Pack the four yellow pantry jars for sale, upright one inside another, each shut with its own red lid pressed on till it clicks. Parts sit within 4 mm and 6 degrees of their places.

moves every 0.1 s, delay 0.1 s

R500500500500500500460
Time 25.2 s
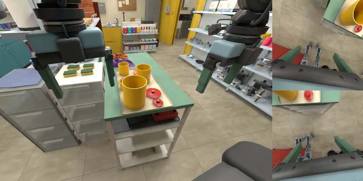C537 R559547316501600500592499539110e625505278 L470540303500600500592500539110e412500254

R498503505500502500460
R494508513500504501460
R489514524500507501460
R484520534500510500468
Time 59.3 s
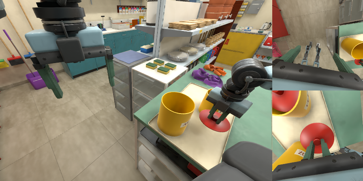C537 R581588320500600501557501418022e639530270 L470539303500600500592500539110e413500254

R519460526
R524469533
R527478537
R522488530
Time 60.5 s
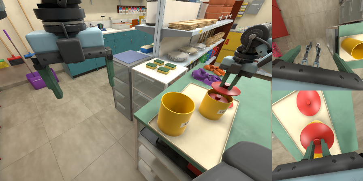C537 R604573351499600499557500418022e633548286 L470539303500600500592500539110e413500254

R503512503
R500506500
hold
hold
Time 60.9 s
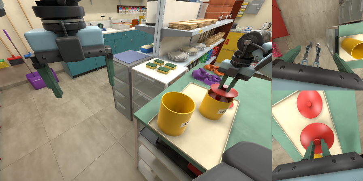C537 R605577353500600500557500418022e633549286 L470539303500600500592500539110e413500253

hold
R500500500
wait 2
R495505496
R491509492
R493511493
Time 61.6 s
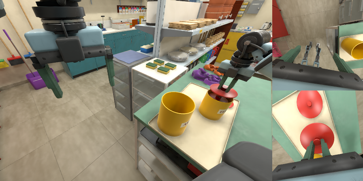C537 R604578352500600500557500418022e633548285 L470539303500600500592500539110e413500253

R498510497
R500509500
R500509500
R500509500
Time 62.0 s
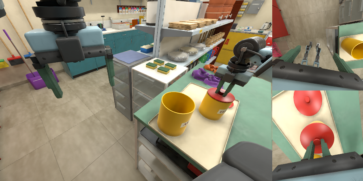C537 R603582350500600500557500418022e634547283 L470539303500600500592500539110e413500253

R500512500
R500513500
R501513500
hold
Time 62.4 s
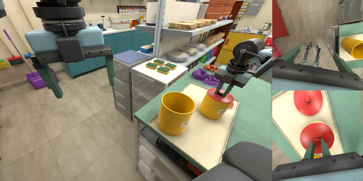C537 R603583351500600501557501418022e635547283 L470539303500600500592499539110e413500254

hold
R500499500
R500486501
R499478502
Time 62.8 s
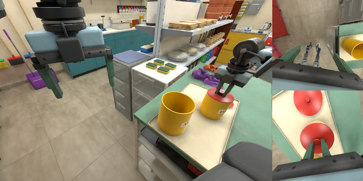C537 R602582350500600500557500418022e635547283 L470539303500600500592500539110e413500253

R496479503
R495482503
R496484504e493501511
R496485505e495495508
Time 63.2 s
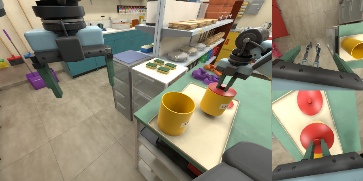C537 R601573352500600500557500418022e631550288 L470539303500600500592500539110e413500253

R496485505e495492508
R496484504e496488507
R494484504e496485506 Le500500500
R492484506e495484506 Le500500500
